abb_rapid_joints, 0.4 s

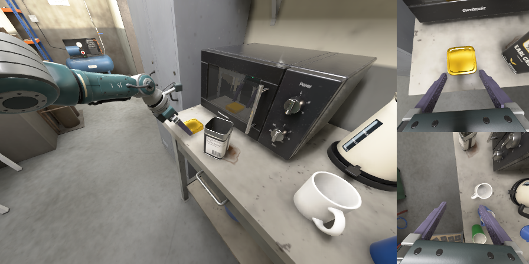R joints 82 15 -73 87 -95 97 -8, 351 -9 1144, -2 16 -99, 98 -19 -5, 80. L joints 3 41 4 60 -120 45 -32, 356 450 885, 52 -1 -86, -1 -100 0, 80. Torso joints 724. Camera 150 68 1218, 45 62 -64, 80 -59 0
T_ROB_R: MoveAbsJ [81.9,15.0,-72.8,86.9,-94.8,96.5,-8.3], vmax, fine, tool0;
T_ROB_R: g_MoveTo 80.0;
T_ROB_L: MoveAbsJ [3.0,40.6,3.7,59.9,-120.3,44.9,-32.3], vmax, fine, tool0;
T_ROB_L: g_MoveTo 80.0;
Set_torso [723.6];

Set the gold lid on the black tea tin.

T_ROB_L: MoveAbsJ [7.9,39.3,1.8,53.8,-120.3,43.9,-35.3], vmax, fine, tool0;
